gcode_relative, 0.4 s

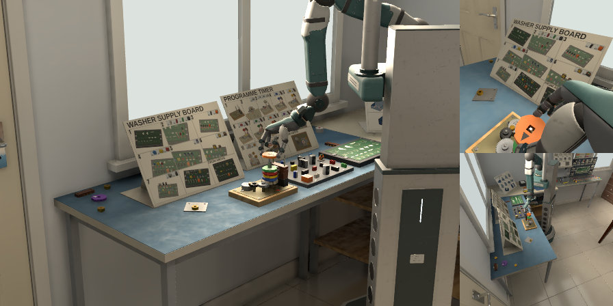R -1 479 927, -45 29 -85, 53 85 0, 30, tips 15 16 124, 15 77 126, 6 45 63. Base. Camera -2175 672 1625, 95 -2 -31, -3 -100 -1

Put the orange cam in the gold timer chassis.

G91 G1 X-0.1 Y0.6 Z-19.7 A0.0 B0.0 C0.0 S15.1
